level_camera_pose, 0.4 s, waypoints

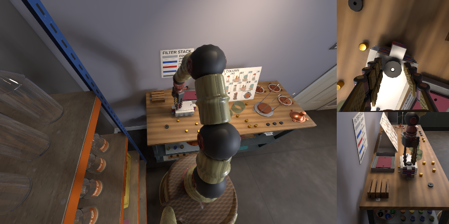R 73 808 609, 0 100 -1, -46 1 89, 43. Base. Camera 927, 0 83 55, 100 0 0
R518702402500600499454501589043 B500500500

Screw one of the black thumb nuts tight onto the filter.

R518702402500600500402500521043
